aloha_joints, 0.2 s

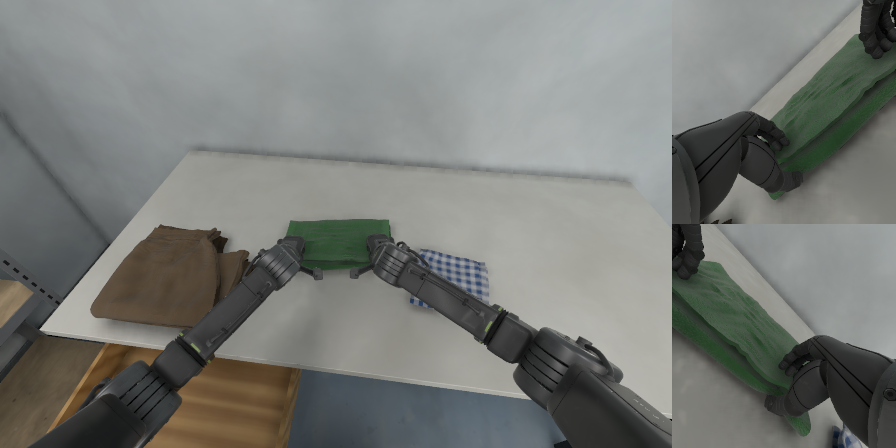R joints 40 22 -61 76 3 -49 59, 626 -94 820, 24 1 -97, 97 7 24, 38, tips 13 15 105, 17 66 106, 3 64 105, -10 64 102, -23 66 92. L joints 29 15 -43 78 -2 -50 44, 620 95 821, 23 -2 -97, -97 5 -23, 38, tips 13 -15 104, 17 -65 105, 4 -66 105, -10 -64 103, -23 -65 92. Torso joints 781. Base. Head 0 46. Camera 135 0 1452, 70 0 -72, 0 -100 0
[0.514, 0.271, -0.742, 1.362, -0.039, -0.881, 0.771, 0.47, 0.013, -0.015, 0.104, 0.017, -0.065, 0.105, 0.004, -0.066, 0.105, -0.010, -0.064, 0.103, -0.023, -0.065, 0.092, 0.699, 0.386, -1.069, 1.324, 0.051, -0.850, 1.023, 0.47, 0.013, 0.015, 0.105, 0.017, 0.066, 0.106, 0.003, 0.064, 0.105, -0.010, 0.064, 0.102, -0.023, 0.066, 0.092, 0.781, 0.000, 0.000, 0.000, 0.001, 0.798]

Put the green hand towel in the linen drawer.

[0.496, 0.266, -0.737, 1.356, -0.103, -0.833, 0.804, 0.00, 0.015, -0.044, 0.096, 0.017, -0.048, 0.102, 0.004, -0.057, 0.103, -0.010, -0.059, 0.103, -0.023, -0.061, 0.092, 0.688, 0.387, -1.080, 1.318, -0.022, -0.812, 1.087, 0.29, 0.013, 0.029, 0.101, 0.017, 0.058, 0.104, 0.003, 0.061, 0.105, -0.010, 0.059, 0.102, -0.023, 0.061, 0.092, 0.781, 0.000, 0.000, 0.000, 0.001, 0.798]
